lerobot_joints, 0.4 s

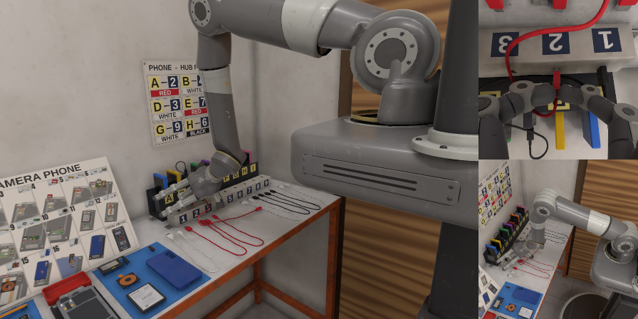R joints -9 66 -15 110 3 -51 -51, 711 -33 853, 75 1 -67, 5 100 8, 1, tips 0 -15 158, 30 126 155, 0 9 160, -30 126 156. Torso joints 903. Base. Camera -108 535 1267, 68 -68 -27, -72 -70 -4
{"j1.pos": -9.3, "j2.pos": 65.6, "j3.pos": -14.9, "j4.pos": 109.8, "j5.pos": 2.6, "j6.pos": -51.1, "j7.pos": -51.1, "grip.pos": 1, "thumb_x.pos": 0.0, "thumb_y.pos": -15.1, "thumb_z.pos": 157.8, "index_x.pos": 30.3, "index_y.pos": 126.3, "index_z.pos": 155.2, "middle_x.pos": 0.0, "middle_y.pos": 9.0, "middle_z.pos": 159.9, "ring_x.pos": -30.3, "ring_y.pos": 126.0, "ring_z.pos": 155.7, "t1.pos": 902.7, "forward.pos": 0.0, "left.pos": 0.0, "turn_left.pos": 0.0}

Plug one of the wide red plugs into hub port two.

{"j1.pos": -9.2, "j2.pos": 67.0, "j3.pos": -14.7, "j4.pos": 108.6, "j5.pos": 2.8, "j6.pos": -50.9, "j7.pos": -51.1, "grip.pos": 0, "thumb_x.pos": 0.0, "thumb_y.pos": -1.5, "thumb_z.pos": 150.0, "index_x.pos": 30.3, "index_y.pos": 126.3, "index_z.pos": 155.2, "middle_x.pos": 0.0, "middle_y.pos": -12.4, "middle_z.pos": 145.8, "ring_x.pos": -30.3, "ring_y.pos": 126.5, "ring_z.pos": 155.8, "t1.pos": 901.9, "forward.pos": 0.0, "left.pos": 0.0, "turn_left.pos": 0.0}
